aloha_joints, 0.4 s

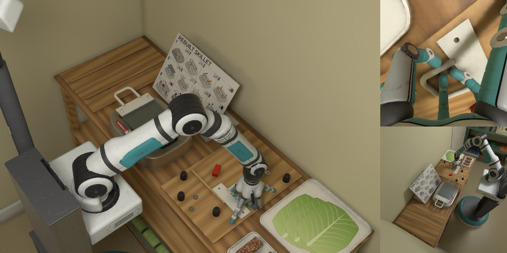R joints 24 49 97 0 34 -114, 564 -227 15, 0 0 -100, 0 100 0, 24, tips 0 -20 133, 113 -37 129, 12 16 132, -12 16 133, -113 -37 129. Torso joints 774. Base. Camera -269 -794 1556, 44 49 -75, 77 -64 4
[0.425, 0.862, 1.687, 0.005, 0.594, -1.995, 0.15, 0.000, -0.020, 0.133, 0.113, -0.037, 0.129, 0.012, 0.016, 0.132, -0.012, 0.016, 0.133, -0.113, -0.037, 0.129, 0.774, 0.000, 0.000, 0.000]

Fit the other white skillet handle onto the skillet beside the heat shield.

[0.425, 0.871, 1.683, 0.005, 0.588, -1.994, 0.11, 0.000, -0.015, 0.133, 0.113, -0.037, 0.129, 0.009, 0.012, 0.133, -0.009, 0.012, 0.133, -0.113, -0.037, 0.129, 0.774, 0.000, 0.000, 0.000]
